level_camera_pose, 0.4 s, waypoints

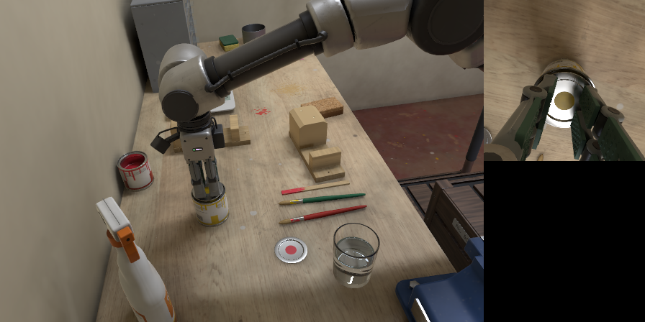R -119 512 583, 0 100 1, -10 -1 99, 28. Camera 608, -6 62 78, 100 9 0
R470628396500600501490499599028

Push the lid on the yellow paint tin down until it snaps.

R470630396500600500490499599028
